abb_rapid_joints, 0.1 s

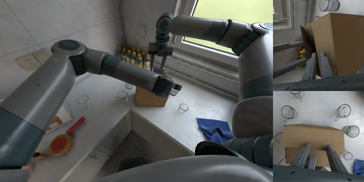R joints 99 47 -93 104 97 -92 75, 599 -269 299, 0 0 -100, -31 -95 0, 52. L joints 93 -11 -103 109 38 -91 18, 545 -238 271, 75 -24 -62, -59 19 -79, 13. Torso joints 782. Base. Head -14 50. Camera 132 -21 702, 62 -15 -77, -24 -97 0
T_ROB_R: MoveAbsJ [99.2,47.2,-93.1,104.0,96.7,-91.7,74.8], vmax, fine, tool0;
T_ROB_R: g_MoveTo 51.6;
T_ROB_L: MoveAbsJ [93.0,-11.2,-102.8,109.4,37.8,-91.4,18.5], vmax, fine, tool0;
T_ROB_L: g_MoveTo 13.5;
Set_torso [781.9];
Set_base [0.0,0.0,0.0];
Set_head [-13.9,50.0];

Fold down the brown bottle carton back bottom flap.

T_ROB_R: MoveAbsJ [103.0,51.7,-92.5,104.1,99.6,-95.4,70.7], vmax, fine, tool0;
T_ROB_L: MoveAbsJ [95.5,-6.3,-95.1,111.8,46.8,-88.2,14.2], vmax, fine, tool0;
T_ROB_L: g_MoveTo 23.7;
